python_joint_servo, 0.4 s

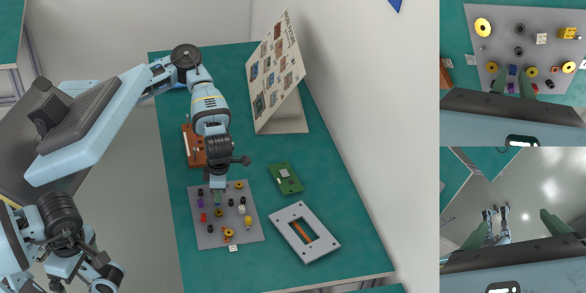R joints 29 131 36 121 142 -91 46, 328 -281 347, 0 0 -100, 0 -100 0, 110. L joints 136 55 -116 116 92 -74 76, 459 269 46, 0 0 -100, 29 -96 0, 26. Torso joints 361. Base. Camera 785 -789 1337, -21 68 -70, 96 29 0
right.servo_j([0.501, 2.294, 0.635, 2.112, 2.472, -1.591, 0.808])
right.gripper.move(0.110)
left.servo_j([2.366, 0.956, -2.020, 2.031, 1.608, -1.299, 1.326])
left.gripper.move(0.026)
torso.move(0.361)
base.move(0.000, 0.000, 0.000)

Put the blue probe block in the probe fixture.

left.servo_j([2.319, 0.948, -2.032, 2.020, 1.565, -1.263, 1.333])
